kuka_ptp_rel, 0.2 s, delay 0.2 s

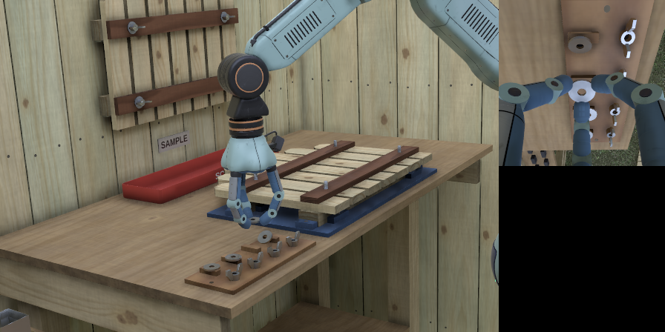R joints -41 29 88 -9 55 -96, 392 357 66, -1 0 -100, -79 62 0, 23, tips 0 -19 146, 17 10 146, -17 9 146. Torso joints 167. Base. Camera -211 1445 467, 47 -85 -24, -88 -47 -6

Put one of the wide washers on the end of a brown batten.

PTP_REL {A1 5.50, A2 -4.34, A3 4.98, A4 0.96, A5 -1.47, A6 -3.23}
GRIP(7.7)
